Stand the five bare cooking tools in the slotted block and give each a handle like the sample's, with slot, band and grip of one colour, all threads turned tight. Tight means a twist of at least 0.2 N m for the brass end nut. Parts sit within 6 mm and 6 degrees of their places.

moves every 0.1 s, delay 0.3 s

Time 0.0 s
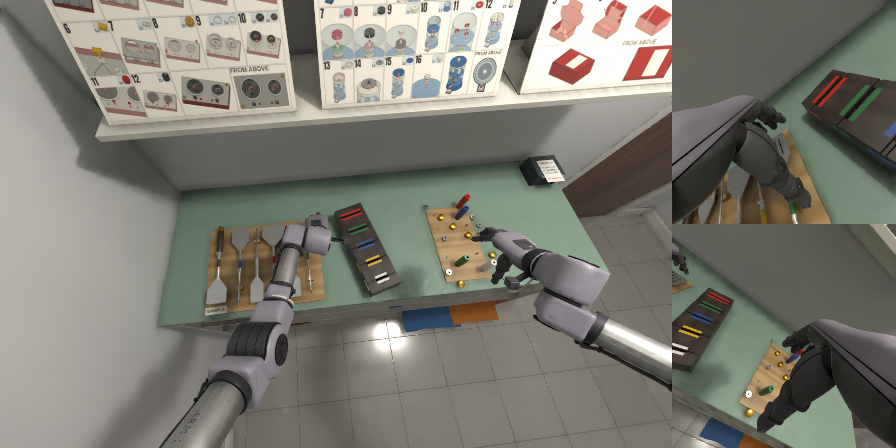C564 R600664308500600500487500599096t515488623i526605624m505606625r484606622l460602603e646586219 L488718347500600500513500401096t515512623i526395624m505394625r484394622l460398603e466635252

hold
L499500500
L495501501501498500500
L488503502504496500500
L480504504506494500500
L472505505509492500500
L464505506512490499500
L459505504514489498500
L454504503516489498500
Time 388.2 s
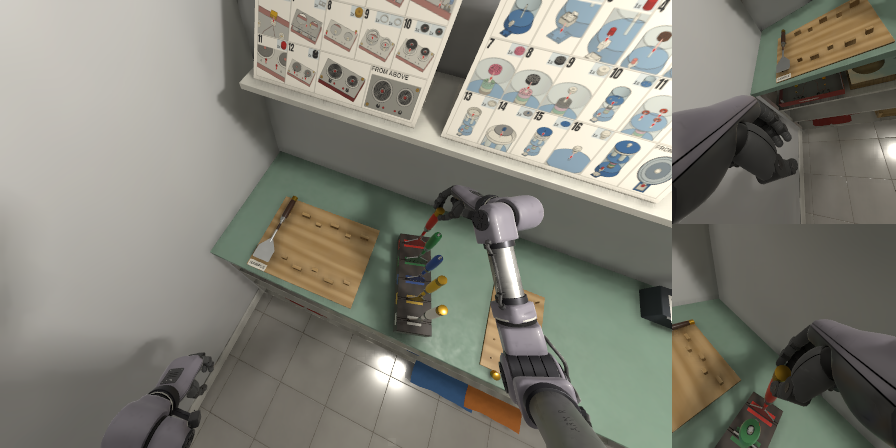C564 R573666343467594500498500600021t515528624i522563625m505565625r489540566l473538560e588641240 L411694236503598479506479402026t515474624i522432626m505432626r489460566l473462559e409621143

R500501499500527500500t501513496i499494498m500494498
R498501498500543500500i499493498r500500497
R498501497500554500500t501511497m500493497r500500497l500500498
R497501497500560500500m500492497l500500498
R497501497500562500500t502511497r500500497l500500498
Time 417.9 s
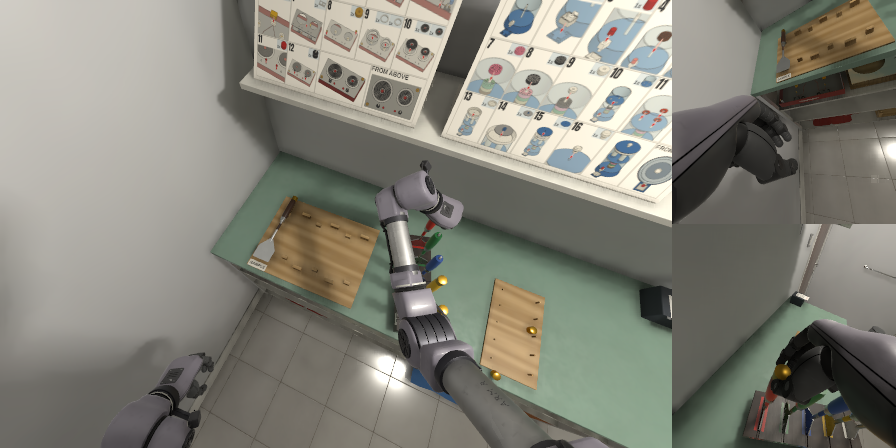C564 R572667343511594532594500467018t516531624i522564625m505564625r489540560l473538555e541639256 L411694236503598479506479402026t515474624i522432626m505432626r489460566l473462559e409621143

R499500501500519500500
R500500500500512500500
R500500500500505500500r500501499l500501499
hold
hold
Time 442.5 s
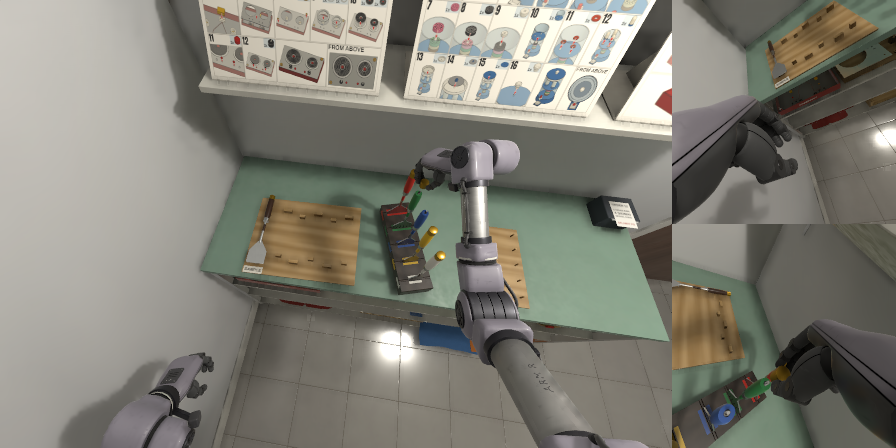C565 R565659357500600500439500579017t515530624i522562626m505562625r488543556l472540551e574634263 L417697230503598479508479403026t515474624i522432626m505432626r489460566l473462559e416624137

R500510501501500501500
R500507500501500501500
R500506500
R500504500
R500504500
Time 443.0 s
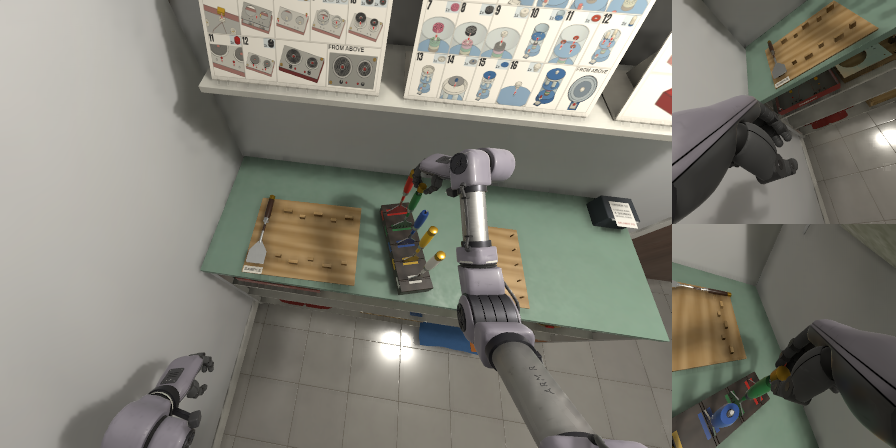C565 R565664357497600501439497579017t515530624i522562626m505562625r488543556l472540551e575635262 L417697230503598479508479403026t515474624i522432626m505432626r489460566l473462559e416624137

R500504500
Rt502513496
R500501500
hold
hold
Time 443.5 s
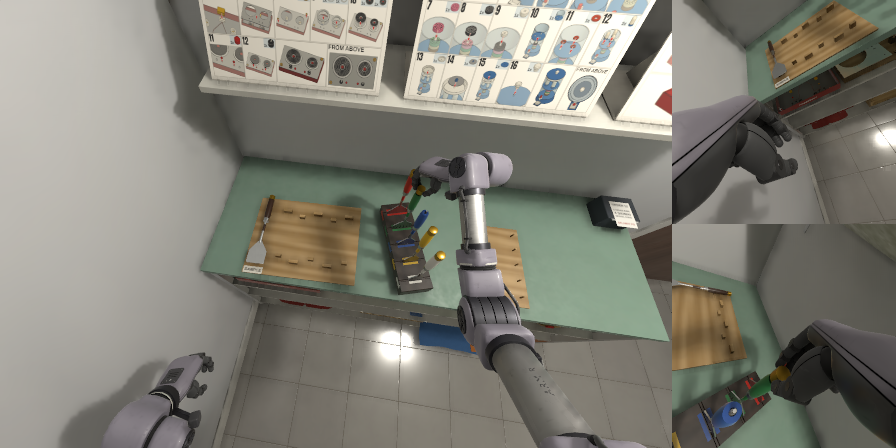C565 R565667357496600501439497579017t515530624i522562626m505562625r488543556l472540551e575636261 L417697230503598479508479403026t515474624i522432626m505432626r489460566l473462559e416624137

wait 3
R500501501
R499502501
R499502500
R500502500
hold
hold
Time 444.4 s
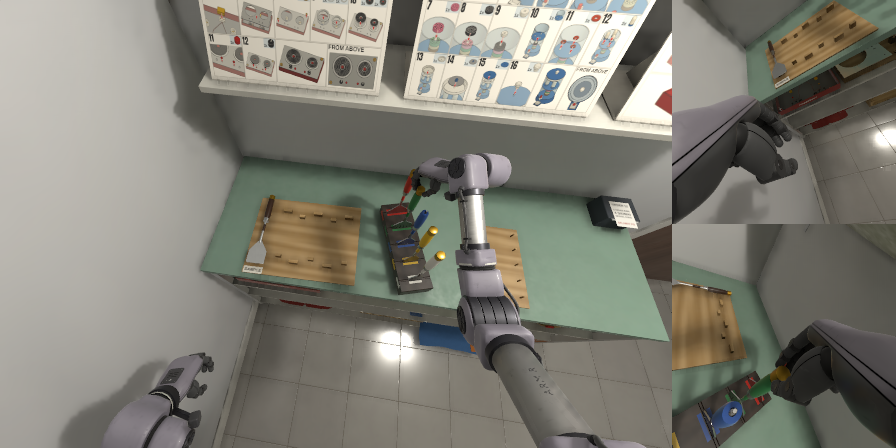C565 R565668357496600501439497579017t515530624i522562626m505562625r488543556l472540551e575636261 L417697230503598479508479403026t515474624i522432626m505432626r489460566l473462559e416624137

hold
hold
R500501500500512501500t502514497i499489496m500495498
R500501500500525500500t502515496i499488496
R499501499500538500500
R499501500500547500500
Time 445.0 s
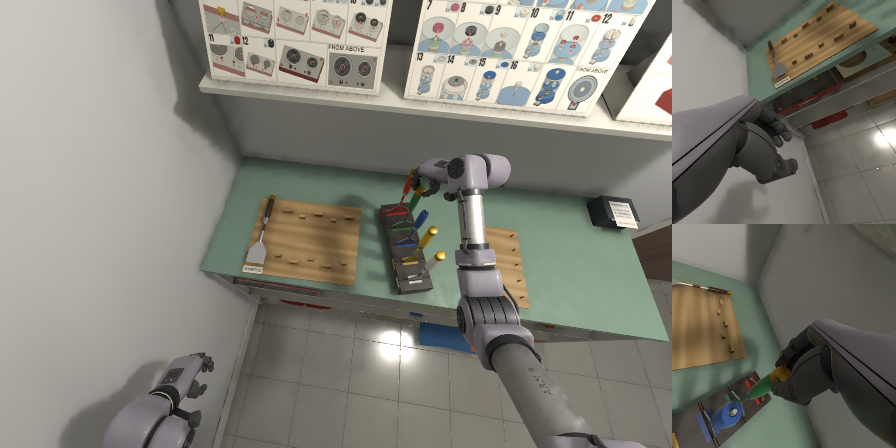C565 R565668358496600501440497580017t515530624i522562626m505562625r488543556l472540551e575636261 L417697230503598479508479403026t515474624i522432626m505432626r489460566l473462559e416624137

R500501500501552500500
R500501500500552499500
R500501500500553499500
R499501500500553499500
R499501500500553499500
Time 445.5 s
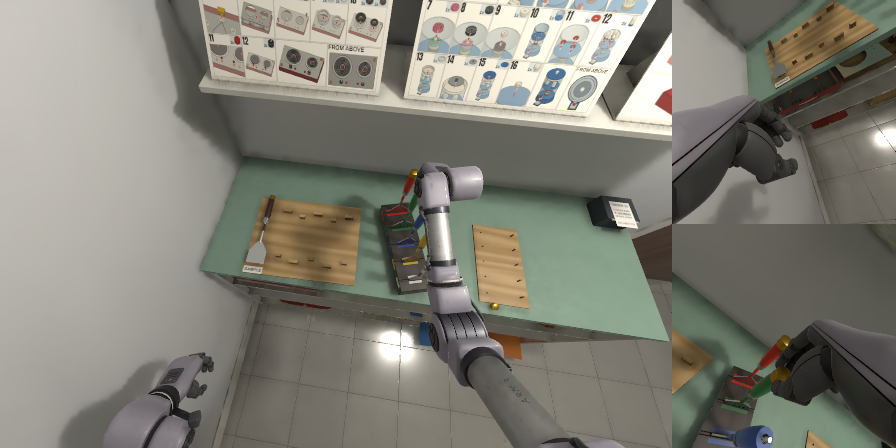C565 R565668358497600504513497599017t515529624i522561626m505561625r488543556l472540551e562642254 L417697230503598479508479403026t515474624i522432626m505432626r489460566l473462559e416624137

R499501500500553499500
R500501500499553499500
R500501500499551499500
R500501500499543499500
R500501499499533499500
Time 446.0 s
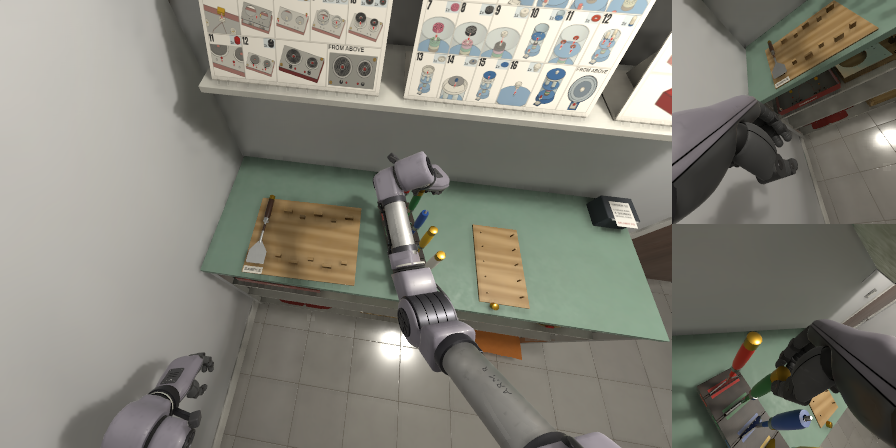C565 R565668358501600505588497547017t514529624i522561626m505561625r488543556l472540551e546636261 L417697230503598479508479403026t515474624i522432626m505432626r489460566l473462559e416624137

R500501498499518499500
hold
R500501499500501500500
hold
hold
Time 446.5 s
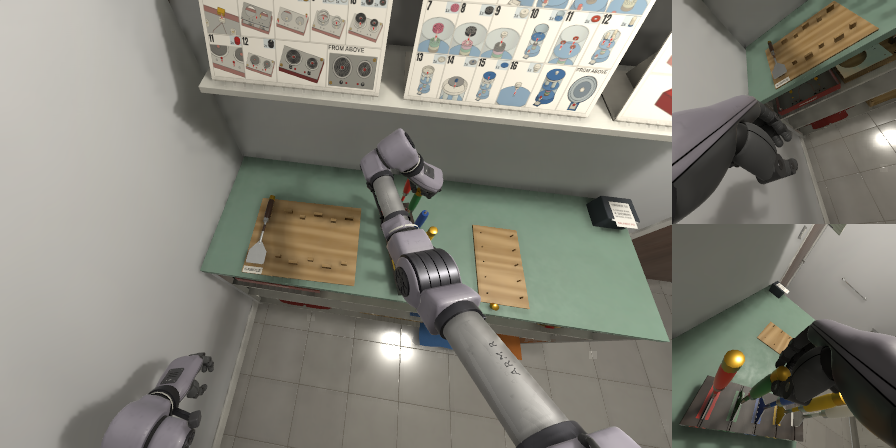C565 R565668357504600503599496491017t514529624i522561626m505561625r488543556l472540551e542618277 L417697230503598479508479403026t515474624i522432626m505432626r489460566l473462559e416624137

R500500500498499502500t503512497i499491497m500496498
R499500501497499504500t501504499i500497499m500499499
Rt500499500i500501500m500501500
R499500500499497501500
R500500499500487501500t500499500i500501500m500501500
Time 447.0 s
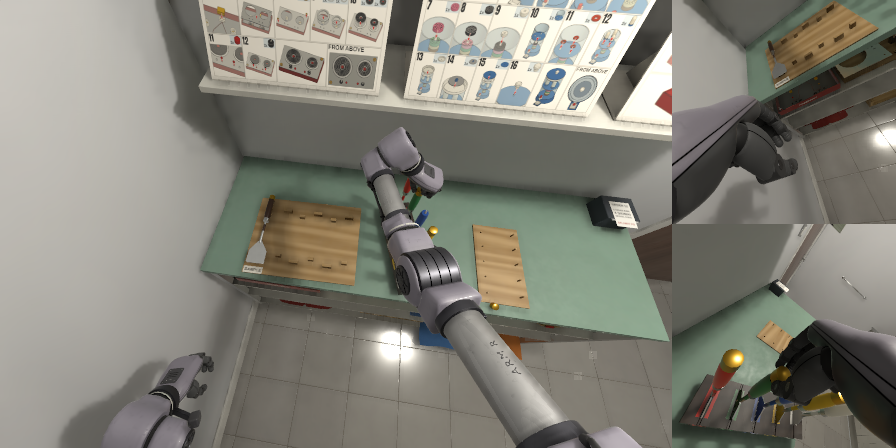C565 R565668357502600501600498491017t515529624i522561626m505561625r488543556l472540551e542617277 L417697230503598479508479403026t515474624i522432626m505432626r489460566l473462559e416624137

R500500500500474501500m500501500
R500501500500459500500t500497500i500503500m500503500
R500501500500448500500t500494499i501508499m500507500r500499503l500499502
R500501498500444500500t500495500r500497506l501498505
R501499499501442499500t500498500i500504500r500497506l501498506
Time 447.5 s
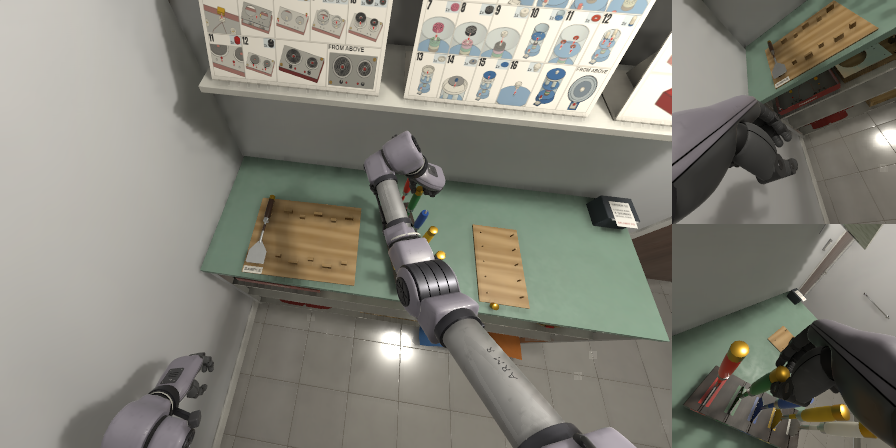C565 R565668358499600500598501518021t515527624i522564626m505563625r488543556l472540551e543623273 L417696230503598479508479403026t515474624i522432626m505432626r489460566l473462559e416624137

R500499500501441500500t500501500r500498507l500499505
R500500500501443500500i500499500l500500504
R500500500500442501500
R500500499500442501500r500500502
R501498500500443501500
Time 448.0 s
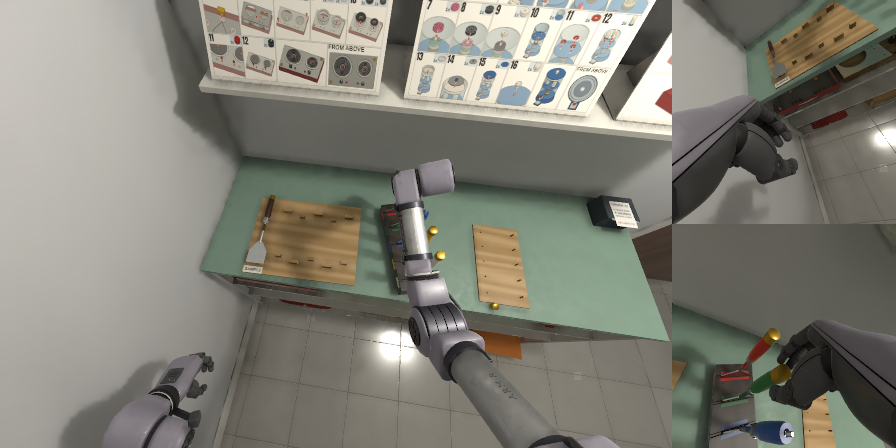C565 R565669357501600499535500594032t515523624i523571626m505570625r489540563l473538557e552640257 L417696230503598479508479403026t515474624i522432626m505432626r489460566l473462559e416624137

R501499500500442501500
R501499501499443502500
R501499500499443502500t500501500i500499500m500499500
R500498500500453502500t500504500i500495500m500495500
R500498500500464502500t500508500i499492500m500492500
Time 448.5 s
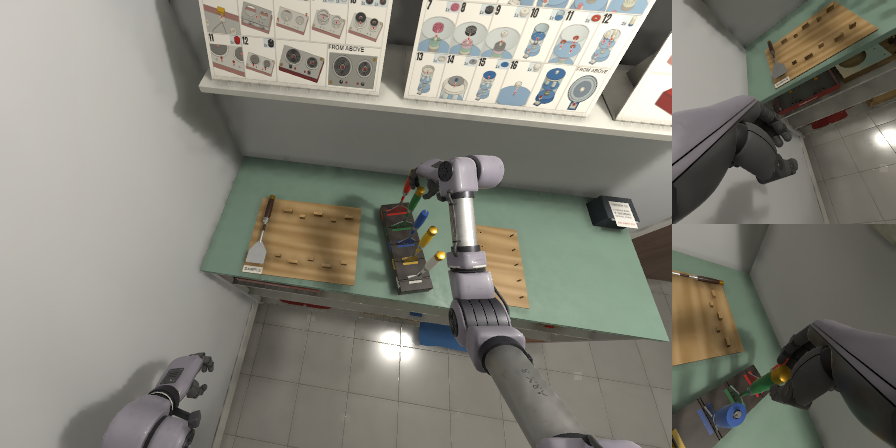C565 R565669357502600500436501577031t515524624i523570625m505570625r489540566l473538559e571637260 L417697230503598479508479403026t515474624i522432626m505432626r489460566l473462559e416624137

R500499499499480501500t500506500i500496500m500496500
Ri500495500m500495500
Rt500501500i500499500m500499500
R500500500500502500500t501507498i500496499m500496498r500500498l500500499
R500500501500513500500t501513496i500494498m500494497r500500497l500500497
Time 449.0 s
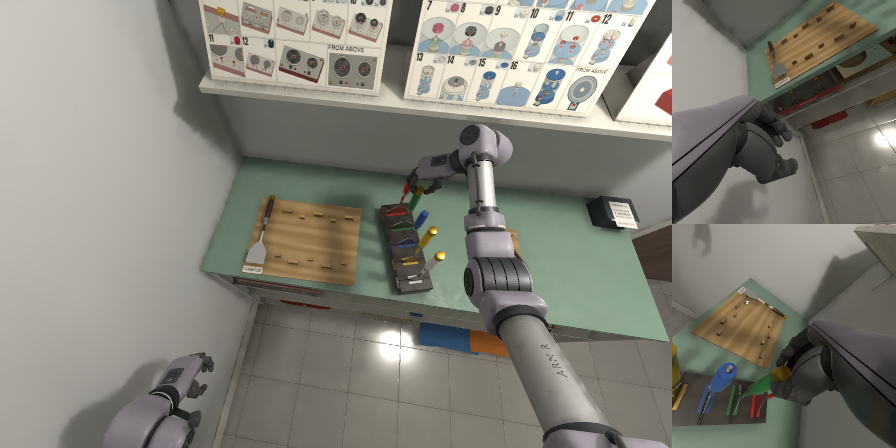C565 R565668357500600501403500523020t515529624i522564625m505564625r489540566l473538559e575621275 L417697230503598479508479403026t515474624i522432626m505432626r489460566l473462559e416624137

R500500500500527500500t502515495m500493497
R500501500500541500500t501514496i499493498m500492497r500500497
R499501500500551500500r500500497l500500498
R499500500500556500500l500500498
R499500500500558500500r500500497l500500498
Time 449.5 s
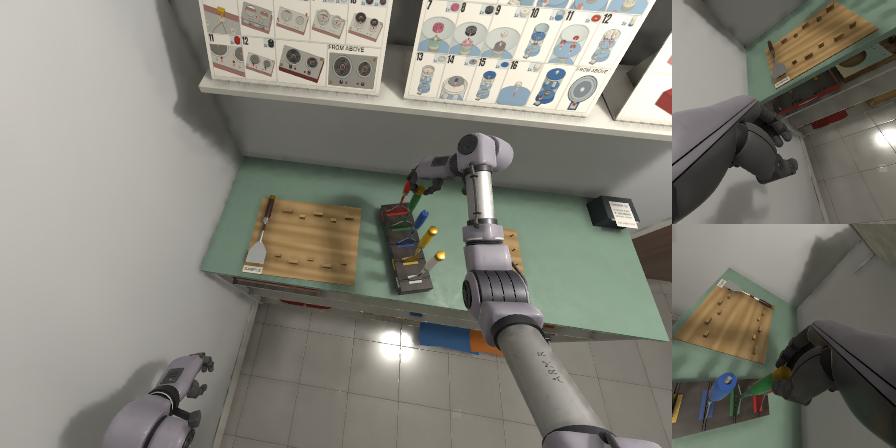C565 R565668357500600500413500548016t515531623i522562625m505563625r489540563l473538557e576627271 L417697230503598479508479403026t515474624i522432626m505432626r489460566l473462559e416624137

R499500501501558500500l500501498
R499501501501558499500r500501497l500501498
R499501501500558499500
R499500501499557499500r500501498l500501498
R499500501499559499500
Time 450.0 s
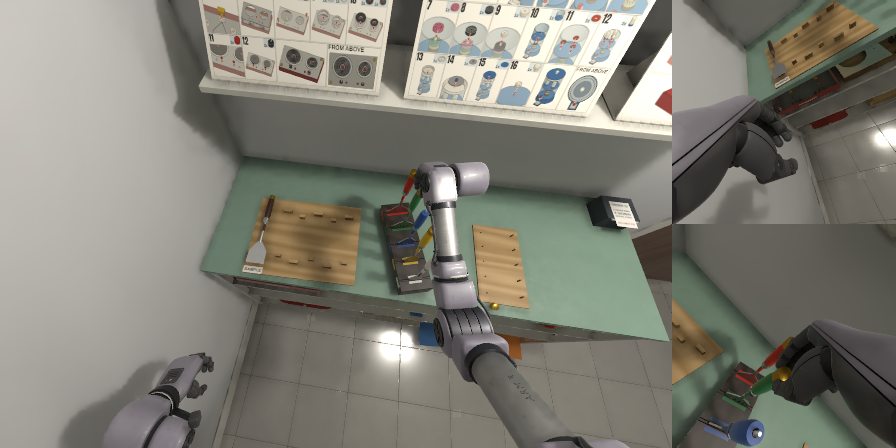C565 R565668357499600500497500600016t514531624i522561625m505563625r489540559l473539554e564641256 L417697230503598479508479403026t515474624i522432626m505432626r489460566l473462559e416624137

R500501501500558498500
R500500501499558498500t503514496r500501499l500501499
R500500500499556499500
R500500500499548499500
R500500499499535499500
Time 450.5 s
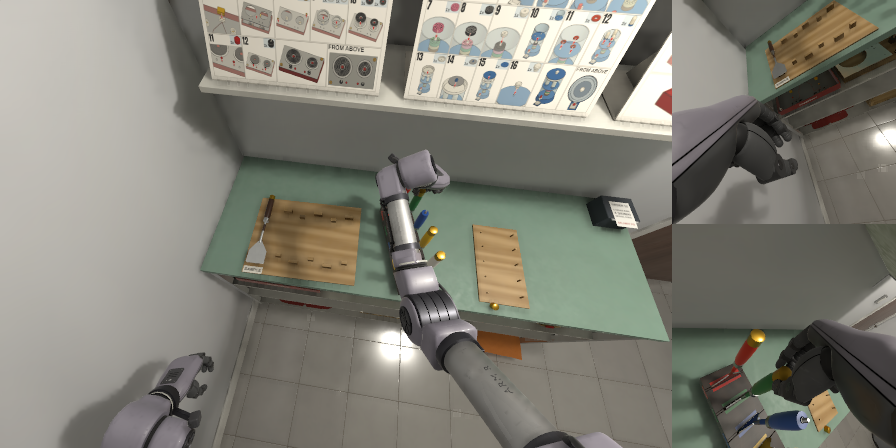C565 R565669358499600501585500552016t514531624i522561625m505563625r488541557l472540552e547635262 L417697230503598479508479403026t515474624i522432626m505432626r489460566l473462559e416624137

R500500499499520500500
R500500499499507500500
Rt501509498i500497499m500494498r500501499
hold
hold
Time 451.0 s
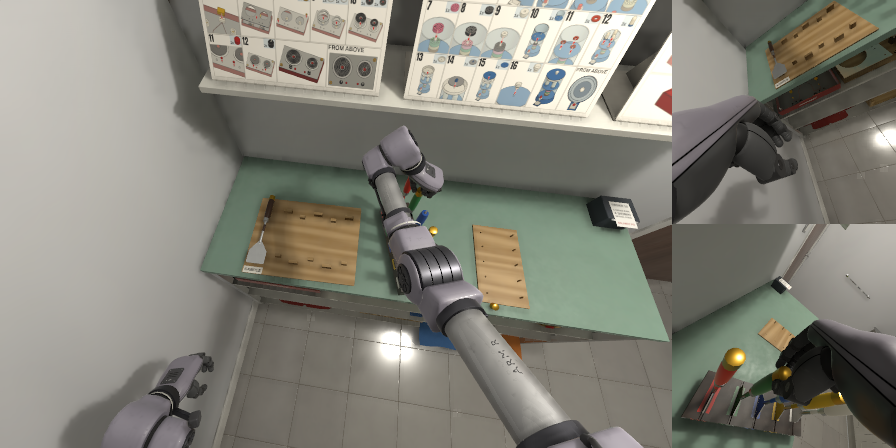C565 R565669357500600500600500491016t515531624i522561625m505563625r488542556l472541551e543617278 L417697230503598479508479403026t515474624i522432626m505432626r489460566l473462559e416624137

R500500500
Rt501505499i500498500m500497499
R500500501500499500500t500500499i500499500m500499500
Rt500499500i500501500m500501500
R500500501
R500500500500493500500t500499500i500502500m500501500
R500500499500481500500m500501500
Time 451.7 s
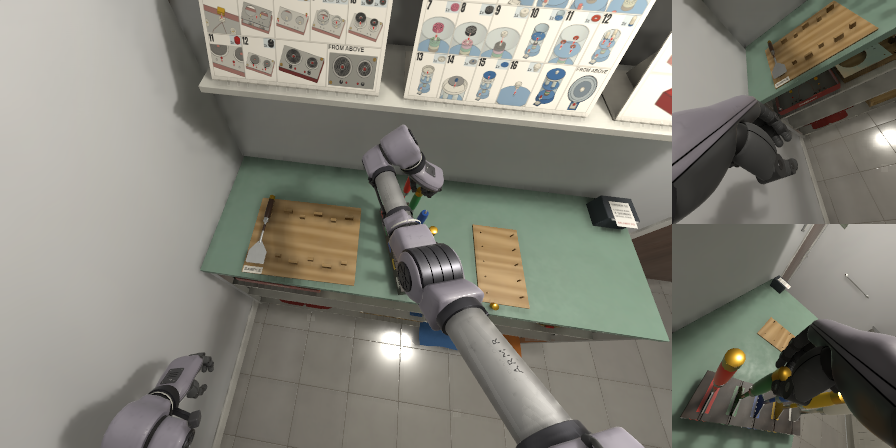C565 R565668358500600500600500491018t515529624i522562625m505564625r488543555l472541551e543616279 L417697230503598479508479403026t515474624i522432626m505432626r489460566l473462559e416624137

R499501498500466500500t500495500i500505500m500505500r500500501
R499501499500453500500t500494500i501506500m500505500r500498505l500498504
R500501499500446500500t500496500r500497506l500499504
R501500499501442500500r500497507l500499504
R501499499501442500500r500499506l500499504
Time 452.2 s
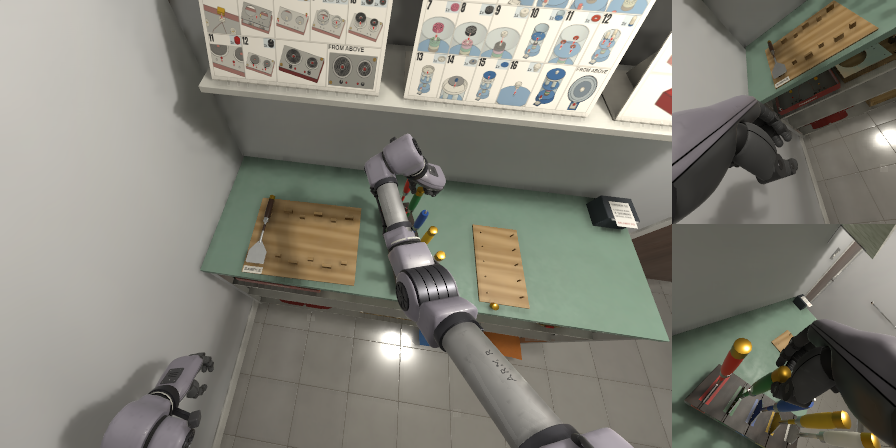C565 R565668358500600499597500526025t514526624i522566625m505567625r488543556l472541551e543625272 L417697230503598479508479403026t515474624i522432626m505432626r489460566l473462559e416624137

R500499500501443500500l500499504
R500500500500443501500r500500503l500499504
R500500500500443501500l500499502
R500500500500442501500
R500499500500441501500
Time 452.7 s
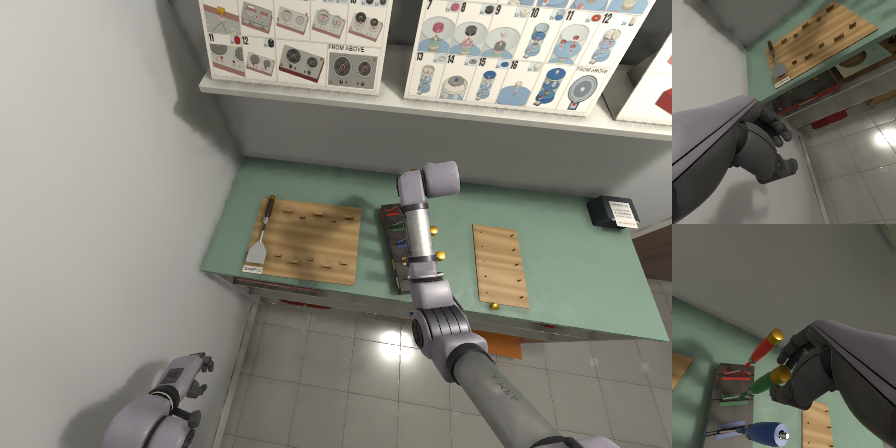C565 R565669357501600500526500597031t514523624i523570625m505570625r489540565l473538558e553641256 L417696230503598479508479403026t515474624i522432626m505432626r489460566l473462559e416624137

R501499500500442501500
R501499500499443502500
R501498500499449502500t501503500i500497500m500496500
R501498501499458502500t501506500i500495500m500495500
R500499500499472501500t500509500m500495500
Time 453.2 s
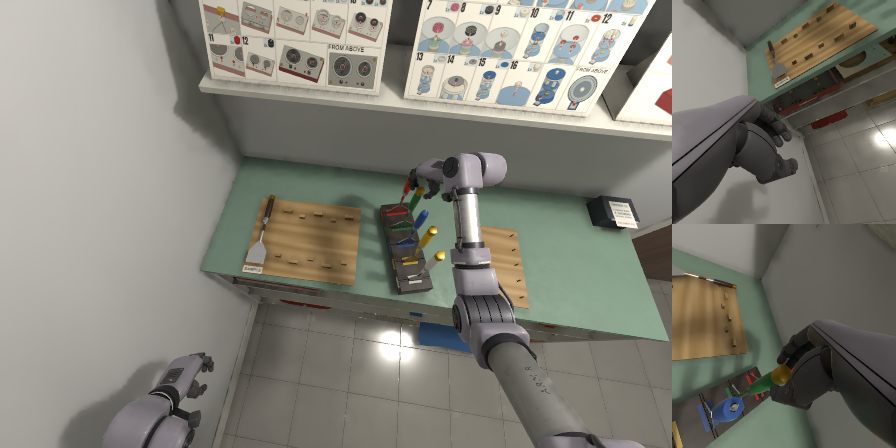C565 R565669357502600501429501570031t514523624i523570625m505570625r489540566l473537559e573636261 L417697230503598479508479403026t515474624i522432626m505432626r489460566l473462559e416624137

R499499500500487501500t500503500i500495500m500495500
Rt500503500i500495500m500495500
R500500499i500499500m500499500
R500500500499507500500t501509498i500498499m500498499r500500498l500500499
R500500500499520500500t501515495i500496498m500496497r500500497l500500497
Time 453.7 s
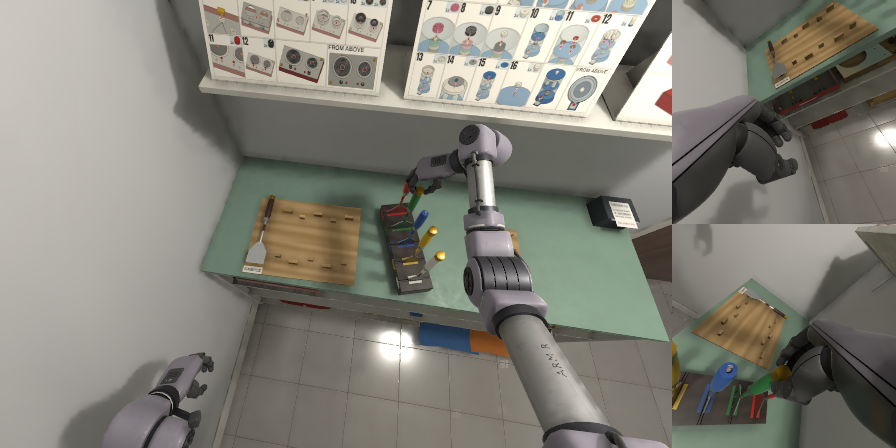C565 R565669357500600501403500523020t515529624i522564625m505564626r489540566l473537559e575621276 L417697230503598479508479403026t515474624i522432626m505432626r489460566l473462559e416624137

R500501500500535500500t502515495i500494498m500494497
R500501500500547500500t502514496i499492498m500491497r500500497
R499500500500554500500r500500497l500500498
R498500500501558500500l500500498
R499500500501559500500t502514496m500492497r500500497l500500498
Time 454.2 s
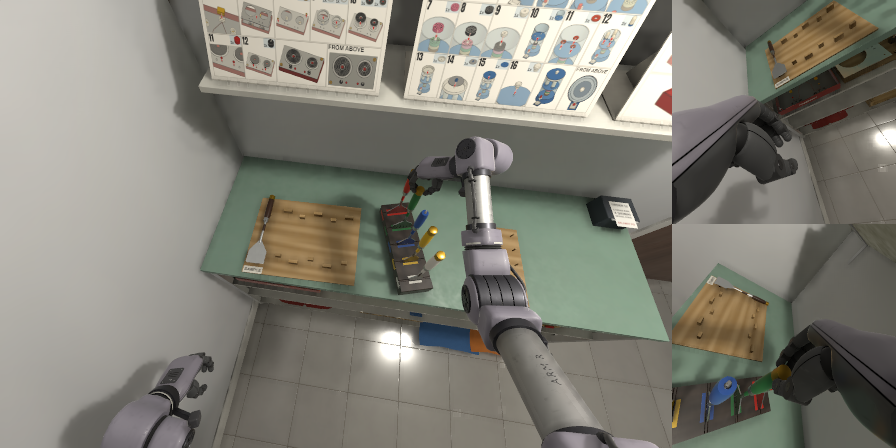C565 R565669357500600500417500556017t515532623i522563625m505564625r489540563l473537557e576628269 L417697230503598479508479403026t515474624i522432626m505432626r489460566l473462559e416624137

R500500501500558500500i500494498l500501498
R500500501500559499500m500493497r500501497l500501498
R499500501500559498500
R498500501500559499500r500501498l500501498
R499500501500558499500
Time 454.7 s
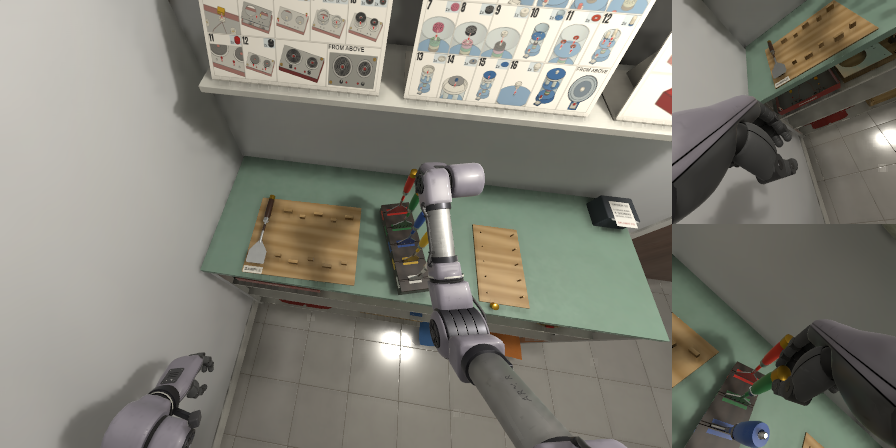C565 R565669357499600499506501600016t515531624i522562625m505563625r489540559l473538554e562641256 L417697230503598479508479403026t515474624i522432626m505432626r489460566l473462559e416624137

R500500501499559499500
R500500501499558499500r500501499l500501499
R500500501499552499500
R500500500499542499500
R500500499499528499500
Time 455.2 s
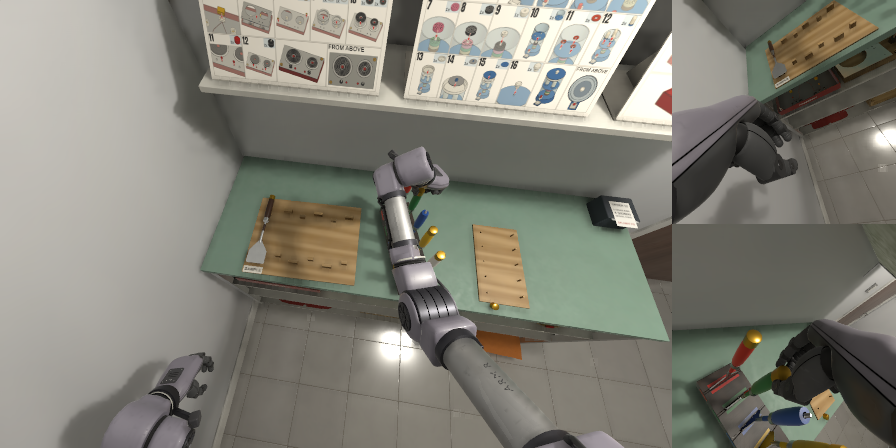C565 R565669358499600500590501543016t515531624i522562625m505563625r488541557l472539551e546634264 L417697230503598479508479403026t515474624i522432626m505432626r489460566l473462559e416624137

R500499499499513499500
hold
hold
R500500500
Rt501508498i500497499m500496498
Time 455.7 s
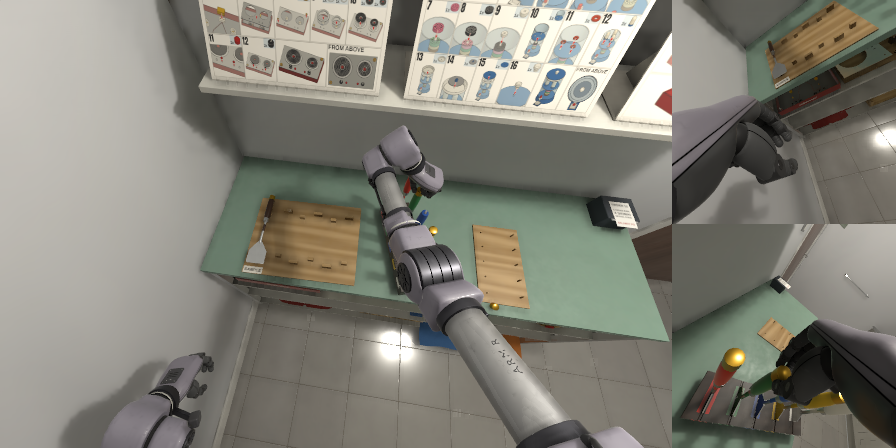C565 R565669357500600500600500490016t515531624i522562625m505563625r488542556l472540551e543616278 L417697230503598479508479403026t515474624i522432626m505432626r489460566l473462559e416624137

Rt499500500i500499500m500499500
R500500500500499500500t500499500i500501500m500501500
Rt500499500
R499500500500493500500i500501500m500501500
R499500500500481500500t500499500i500501500m500501500
R500501499500466500500t500495500i501505500m500505500
R500501499500453500500m500505500r500499505l500499504
